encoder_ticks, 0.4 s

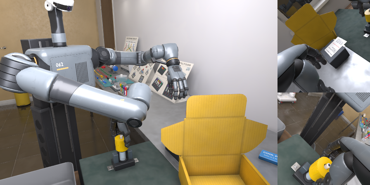R joints 88 47 -99 72 -45 90 53, 496 -89 109, 0 -1 -100, -94 34 0, 47, tips 11 15 123, 26 77 125, 6 79 125, -15 72 121. L joints 27 78 -16 122 85 -66 4, 543 250 201, -1 0 -100, -76 65 0, 60, tips 16 -8 124, 27 -85 125, 6 -85 124, -16 -85 121. Torso joints 663. Base. Camera 938 -558 496, -57 76 -30, 81 59 -4
3044,2578,920,2865,1538,3071,2646,47,11,15,123,26,77,125,6,79,125,-15,72,121,2357,2935,1861,3437,3015,1293,2095,60,16,-8,124,27,-85,125,6,-85,124,-16,-85,121,663,0,0,2048

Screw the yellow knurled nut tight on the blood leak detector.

3086,2609,943,2888,1554,3119,2669,81,16,-2,123,28,95,125,6,97,125,-17,95,121,2357,2935,1861,3437,3016,1293,2095,60,16,-9,124,27,-85,125,6,-85,124,-16,-84,121,663,0,0,2048
